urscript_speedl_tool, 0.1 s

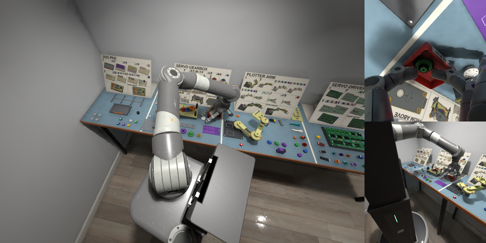R 264 845 654, -10 97 22, -87 2 -49, 24, tips 0 -26 158, 30 113 167, 0 22 160, -30 113 167. Base. Head -64 56. Camera 875, 0 83 56, 100 0 0

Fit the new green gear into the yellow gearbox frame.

speedl(in_tool([0.000, 0.000, 0.000, 0.00, 0.00, 0.00]), a=5)
rq_move(215)
set_thumb([0.000, 0.000, 0.000])
set_index([0.000, 0.013, -0.013])
set_middle([0.000, 0.000, 0.000])
set_ring([0.000, 0.013, -0.013])
set_base([0.000, 0.000, 0.00])
set_head([0.00, 0.00])
